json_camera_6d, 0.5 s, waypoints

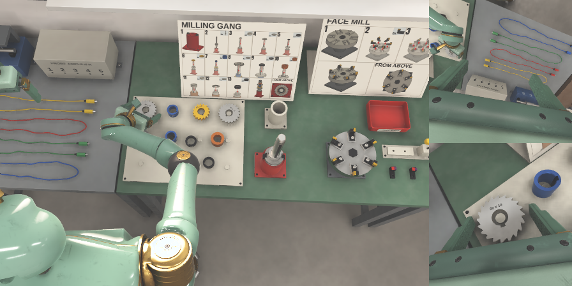R -253 -119 1407, 34 -36 87, 88 44 -16, 98. L -519 -115 991, 1 34 94, -100 6 -1, 110. Base. Camera 1301, -1 -34 -94
{"right": {"position": [-0.253, -0.119, 1.407], "rotation": [0.324, -0.820, -0.471, 0.883, 0.441, -0.159], "gripper": 0.098}, "left": {"position": [-0.519, -0.115, 0.991], "rotation": [0.053, 0.939, -0.340, -0.998, 0.055, -0.005], "gripper": 0.110}, "base": [0.000, 0.000, 0.000]}

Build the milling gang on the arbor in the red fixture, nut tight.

{"right": {"position": [-0.253, -0.120, 1.407], "rotation": [0.325, -0.820, -0.471, 0.884, 0.441, -0.158], "gripper": 0.068}, "left": {"position": [-0.519, -0.115, 0.991], "rotation": [0.053, 0.939, -0.340, -0.998, 0.055, -0.005], "gripper": 0.110}, "base": [0.000, 0.000, 0.000]}
